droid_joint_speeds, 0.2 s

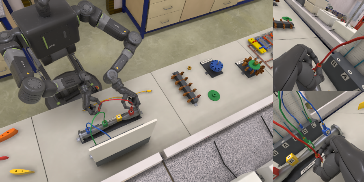R joints 100 7 -126 110 -158 99 25, 541 -12 67, 78 42 -47, 47 -88 0, 2, tips 18 34 106, 18 58 108, 6 45 62, -10 43 56, -22 42 51. L joints 72 34 -78 102 2 -77 154, 659 124 111, 74 -44 -51, -51 -86 0, 2, tips 18 -34 106, 18 -58 107, 6 -45 63, -10 -43 56, -22 -42 51. Torso joints 186. Base. Camera 1006 -205 1120, -36 36 -86, 62 78 7

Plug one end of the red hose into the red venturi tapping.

[-0.04, -0.01, -0.02, -0.04, -0.02, -0.02, 0.01, 1.00, 0.000, 0.000, 0.000, 0.000, 0.000, 0.000, 0.000, 0.000, 0.000, 0.000, 0.000, 0.000, 0.000, 0.000, 0.000, -0.10, -0.02, 0.07, -0.04, -0.06, 0.04, -0.04, 1.00, 0.000, 0.000, 0.000, 0.000, 0.000, 0.000, 0.000, 0.000, 0.000, 0.000, 0.000, 0.000, 0.000, 0.000, 0.000, 0.005, 0.000, 0.000, 0.00]
